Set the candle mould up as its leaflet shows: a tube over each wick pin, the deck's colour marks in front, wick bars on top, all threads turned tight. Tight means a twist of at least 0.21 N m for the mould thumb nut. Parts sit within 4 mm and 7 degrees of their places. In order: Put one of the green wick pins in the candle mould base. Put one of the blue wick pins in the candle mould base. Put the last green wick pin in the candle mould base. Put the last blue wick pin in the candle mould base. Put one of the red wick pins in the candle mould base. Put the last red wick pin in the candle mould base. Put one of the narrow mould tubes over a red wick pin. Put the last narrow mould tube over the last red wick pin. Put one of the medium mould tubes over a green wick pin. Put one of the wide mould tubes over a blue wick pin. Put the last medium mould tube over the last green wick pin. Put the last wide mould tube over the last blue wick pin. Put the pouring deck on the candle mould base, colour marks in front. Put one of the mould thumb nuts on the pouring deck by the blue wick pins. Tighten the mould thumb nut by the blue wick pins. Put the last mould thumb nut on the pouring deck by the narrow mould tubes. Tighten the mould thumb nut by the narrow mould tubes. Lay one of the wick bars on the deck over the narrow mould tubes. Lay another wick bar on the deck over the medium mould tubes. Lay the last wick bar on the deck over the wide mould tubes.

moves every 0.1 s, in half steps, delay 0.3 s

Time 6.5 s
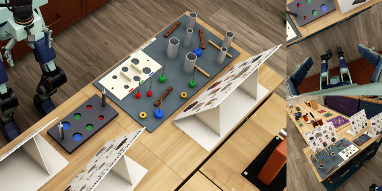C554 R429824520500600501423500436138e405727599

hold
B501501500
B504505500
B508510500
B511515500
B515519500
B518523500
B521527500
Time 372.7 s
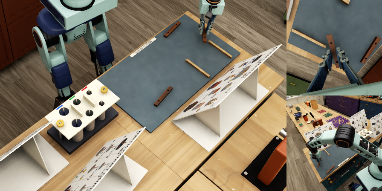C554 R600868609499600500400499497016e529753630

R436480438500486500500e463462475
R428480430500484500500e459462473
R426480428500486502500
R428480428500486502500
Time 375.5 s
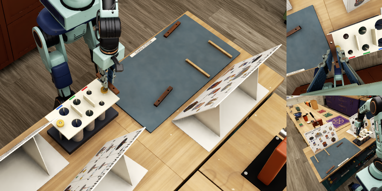C554 R496842508500600501429501429016e486734583

hold
hold
hold
hold
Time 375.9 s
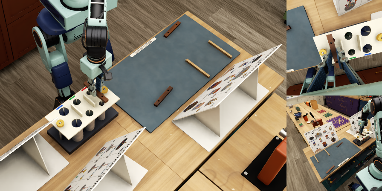C554 R489843501500600500433500426016e485735580

R498512502502498500500
R498524502
R498528502
R500522502
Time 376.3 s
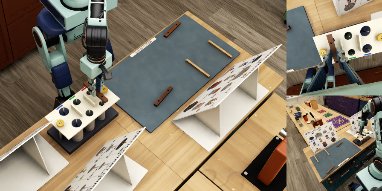C554 R489844501500600500433500426016e485736579

R500516500
R500516500
R500518500
R500518500
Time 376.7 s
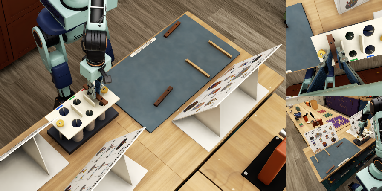C554 R489849502500600501433500425016e485737577

hold
R498504500
hold
hold
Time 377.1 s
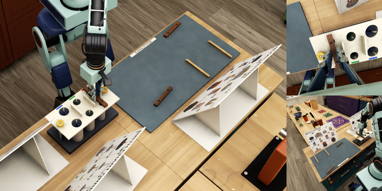C554 R489852502500600501434500425016e486738576

R500500500
hold
hold
hold
R500500500500500500510
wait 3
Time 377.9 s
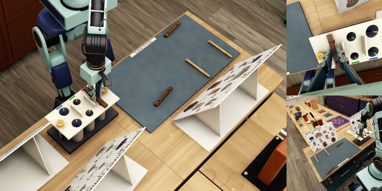C554 R489852502500600501433500425016e486738576

R498492498
R498472500
R502454504500498500506
R511446518500492500500
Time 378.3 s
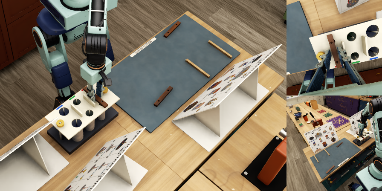C554 R489852502500600501434500425025e486738576

R525452535500486500500
R540470557500476500500
R552486576500470500500
R558498586502466500500
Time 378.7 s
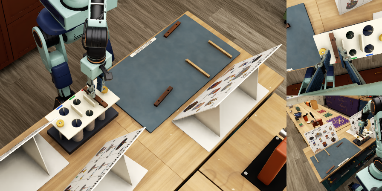C554 R490842504500600500436500423031e483733583

R558508588502464500500
R558516586502464500500
R558520586502466500500
R560524588502466500500
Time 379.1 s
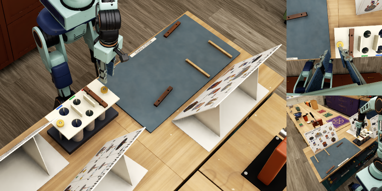C554 R502840521500600500456500410031e480727596

R558524586500466500500
R558524586500466500500
R558524588502464500500
R558524588502464498500
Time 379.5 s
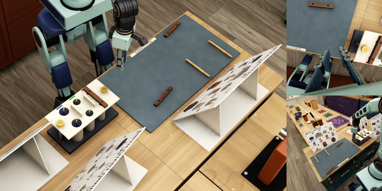C554 R514845540499600500481500402031e479725603

R558524588502466498500
R558524586502466500500
R558524586502466500500
R558524586502466498500
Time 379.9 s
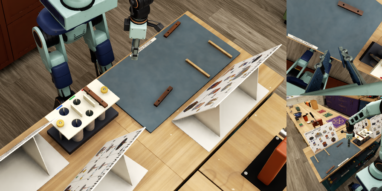C554 R526850559499600500508500400031e480725608

R556524588502466498500
R557524590502464498500
R558524586502466498500
R558524586500466498500
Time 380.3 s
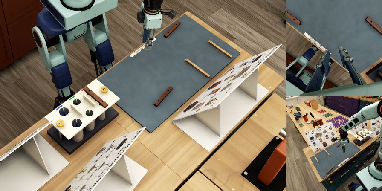C554 R539855578499600500534501406031e485726610

R556524586500466500500e544514517
R558524588502464500500e548516517
R556524584502466498500
R552522580502468498500
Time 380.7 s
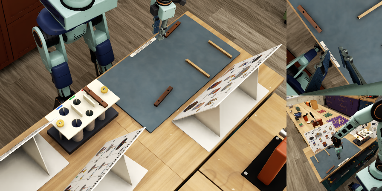C554 R551861597499600500557500418031e495728612

R546520571502472498500
R535514553502480498500
R523510535500486498500
R512504516500492498500
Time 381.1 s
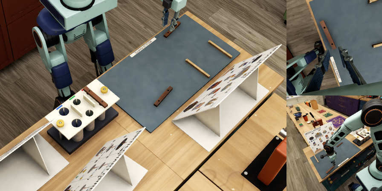C554 R563866614498600500576501435031e505733615

hold
hold
hold
R498520500
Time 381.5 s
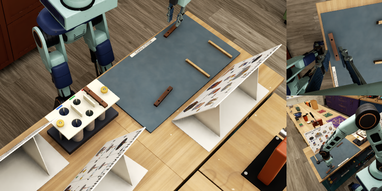C554 R567868621499600500582501442031e507734617

R498542500500500502500
R498550498
R500540498
R498528500
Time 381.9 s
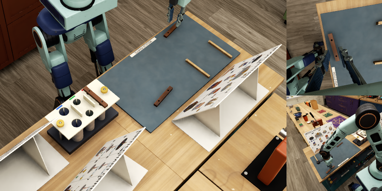C554 R566871621499600500582501442031e510736616

R498516500
R500506500
R500502500
R500500500500500500479
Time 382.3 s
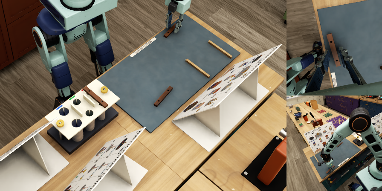C554 R566878620498600500582501442031e515739616

R500500500
hold
hold
hold
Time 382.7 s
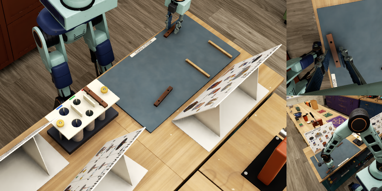C554 R566879620499600500582501442028e515739616

hold
R500496500500500500494
R500478500
R500458500
R500452500
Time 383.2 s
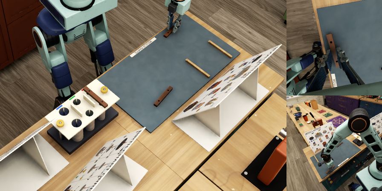C554 R566879620499600500582501442016e515739616

R500458500
R500476500
R500492500
hold
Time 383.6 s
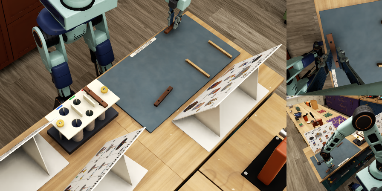C554 R566870620499600500582501442016e508735616

hold
R489496482500508500500
R473490459500516500500
R458484437500522500500
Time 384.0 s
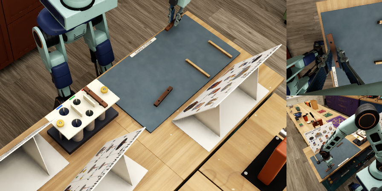C554 R566868620499600500582501442016e508735616

R450480425500526500500
R444478416500530500500
R440478412500532502500
R440478412498532502500
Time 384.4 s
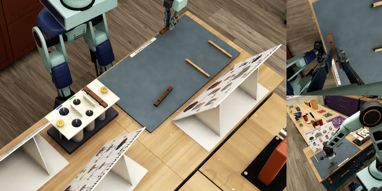C554 R558865608499600500572501430016e500731613

R442478416498532502500
R440478414498532502500
R442478412500532502500
R440478412500532502500
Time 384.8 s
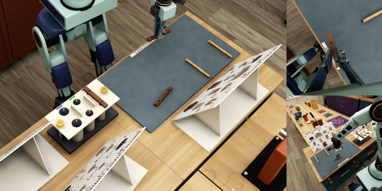C554 R545860589499600501552501415016e490727610

R440478412498532500500
R440478412498532500500
R440478412498532502500
R442478414498532502500
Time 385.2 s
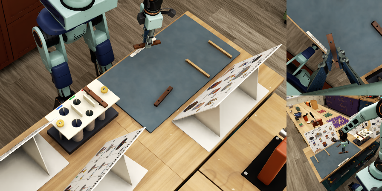C554 R533856571500600501530501405016e482725608

R440478412500532502500
R440478412500532502500e501504482
R438478412498532502500e503504480
R440478414498532500500e503506476
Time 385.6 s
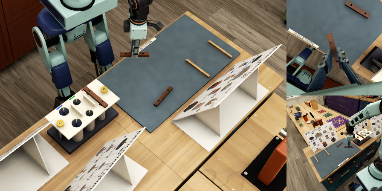C554 R520851552499600501506501400016e479725604

R440480414498532500500
R442480414500532500500
R440480416500530502500
R440480414498532502500
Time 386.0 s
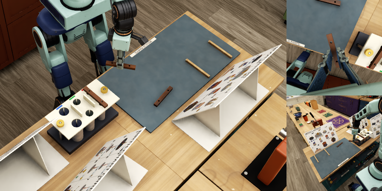C554 R507846533500600501482501402016e480726599

R440482412498532500500
R440488412498532500500
R438496412498532500500
R444506418498530500500
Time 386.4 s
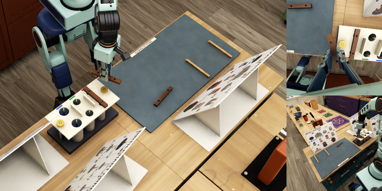C554 R494841514500600502459501409016e481730589

R448514426498528500500
R460516441498522500500
R471514457498516500500
R485508480
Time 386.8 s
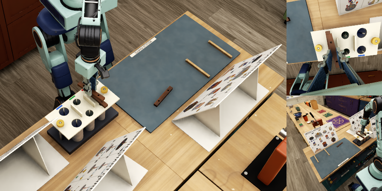C554 R482842496500600502439501421016e482737575

hold
hold
hold
R502510498
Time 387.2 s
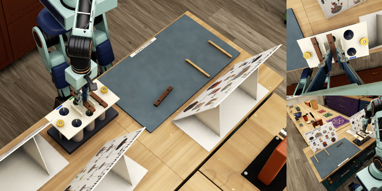C554 R478844491500600501434501425016e481740570

R500520498502500502500
R500524500
R500520500500500500500
R500516500
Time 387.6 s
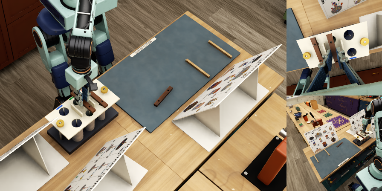C554 R478846490500600501434501425016e482741569

R500518500
R500518500
R500516500
R500510500
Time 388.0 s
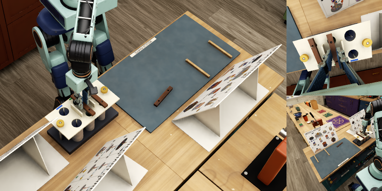C554 R478850490500600501434501425016e482742568

hold
hold
R500500500
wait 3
R500500500500500500510
hold
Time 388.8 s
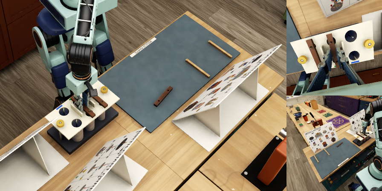C554 R478852490500600501434501425016e482743567

hold
hold
R500492500
R500474500
R504454502500502500506
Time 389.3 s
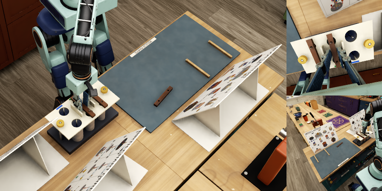C554 R478852490500600501434501425024e482743567

R512444506500506500500
R522448509500512500500
R540464517500522500500
R555478524500528500500
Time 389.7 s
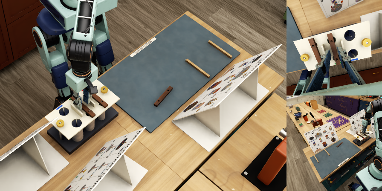C554 R479845491500600501433501426028e482740571

R567486530500534500500
R569490530500536500500
R569498530500536500500
R569506530500536500500
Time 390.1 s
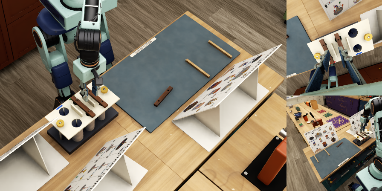C554 R488838495500600501421500439031e486737577

R567514530500536500500
R569520532500538498500
R569524532500536498500
R569526530500536500500
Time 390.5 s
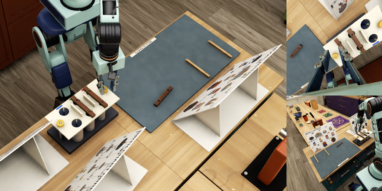C554 R503838502500600500407500463031e492736582

R569532530500536500500
R567538530500536500500e544516513
R567540530500536498500e546518513
R569542530500536498500
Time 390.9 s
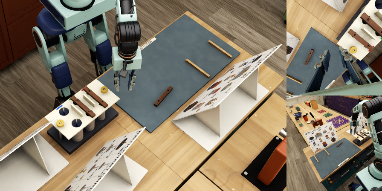C554 R518844508499600500400499490031e499738586

R567544530500536500500
R567546532500536500500
R569544530498536500500
R567542530498534498500
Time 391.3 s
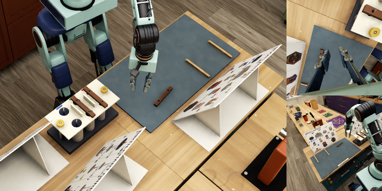C554 R533853515499600500402499518031e509743588

R561540530500532498500
R555538526500530498500
R542528517500522500500
R526518513500514500500
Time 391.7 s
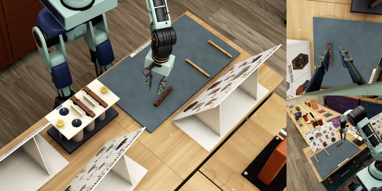C554 R548862522499600500410499544031e519749591

R514508506
hold
hold
R498520504500500498500
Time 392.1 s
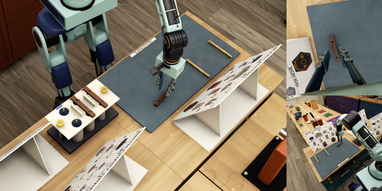C554 R556868525498600500418499557031e523753593

R500540508502502498500
R500546506
R500540502
R500528502
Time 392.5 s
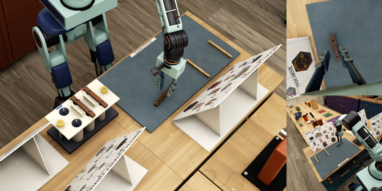C554 R556871526499600500418500557031e524754592

R500516500
R498508500
hold
hold
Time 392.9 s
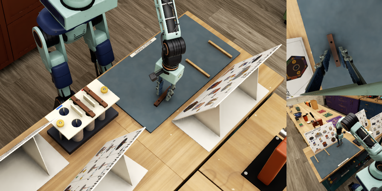C554 R556878527499600501418499557031e526757590

R502500500500500500479
hold
R500500500
hold
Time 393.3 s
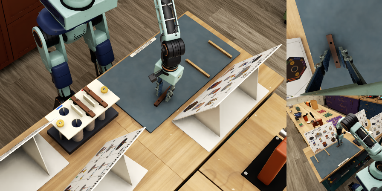C554 R556879527499600500418499557031e526757590

hold
hold
R500496500500500500494
R500478500
